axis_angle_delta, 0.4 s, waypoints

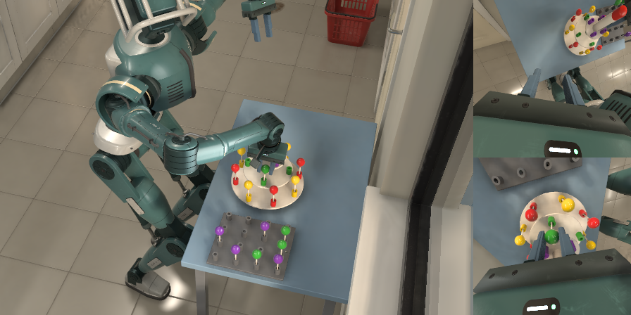R 445 -113 150, -6 12 -99, -99 -12 4, 25. L 294 259 353, 31 -29 -91, -42 -90 15, 44. Base. Camera 821 -1385 1577, -24 65 -72, 93 36 2

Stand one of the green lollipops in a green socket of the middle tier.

right position: 0.0 0.0 -0.1; gripper: 3.6
left position: 0.0 0.0 0.0
